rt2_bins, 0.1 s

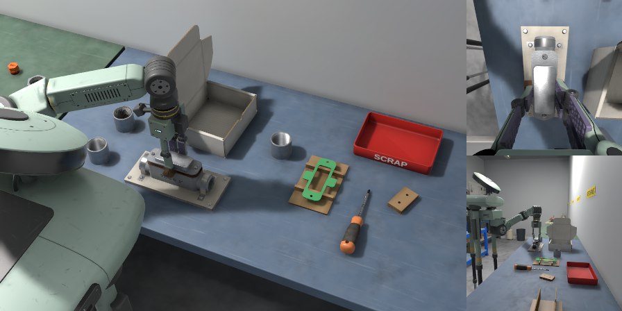R 577 3 97, 0 0 -100, 100 -1 0, 37. Base. Camera -346 -634 1249, 61 31 -72, 41 -91 -5

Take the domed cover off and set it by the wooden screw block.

0 128 128 136 128 128 128 253 128 128 128
